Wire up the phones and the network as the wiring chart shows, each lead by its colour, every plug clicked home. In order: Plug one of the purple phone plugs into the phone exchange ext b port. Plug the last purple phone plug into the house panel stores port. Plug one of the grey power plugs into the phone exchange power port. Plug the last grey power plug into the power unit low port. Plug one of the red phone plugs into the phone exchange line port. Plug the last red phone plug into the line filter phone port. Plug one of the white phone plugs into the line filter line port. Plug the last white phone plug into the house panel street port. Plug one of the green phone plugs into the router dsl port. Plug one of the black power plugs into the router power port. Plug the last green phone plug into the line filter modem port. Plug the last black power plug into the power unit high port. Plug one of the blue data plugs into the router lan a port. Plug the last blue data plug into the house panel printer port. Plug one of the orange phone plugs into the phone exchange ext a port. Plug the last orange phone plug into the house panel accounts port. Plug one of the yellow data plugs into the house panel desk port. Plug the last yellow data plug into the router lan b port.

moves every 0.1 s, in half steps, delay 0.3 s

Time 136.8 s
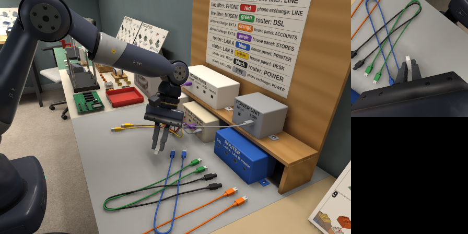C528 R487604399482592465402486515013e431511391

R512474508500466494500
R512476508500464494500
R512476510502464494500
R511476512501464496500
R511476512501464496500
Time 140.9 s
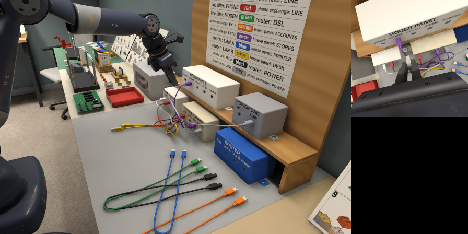C528 R500577462538590519545500410013e414504399

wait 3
R494500513
R490502528
R487502536
R487502536
R487502536
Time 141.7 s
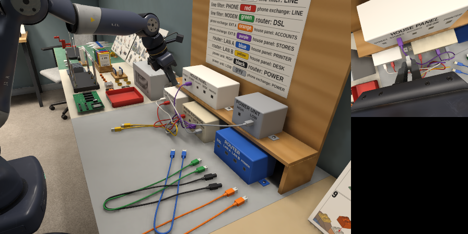C528 R499577464539590519544500410013e414504400

R489504536
R495504536
R502506536
R510510530
R514510523
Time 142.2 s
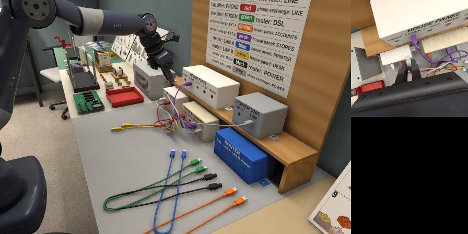C528 R496578475539590519545500410013e416508407

R511504512
R503500503
hold
hold
R501496498
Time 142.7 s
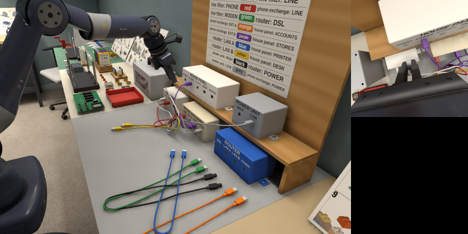C528 R499580481538590519545500410013e419512411

R504498499499502502500
R509498498
R510498501499500502500
R510498501
R510498501
R510498501
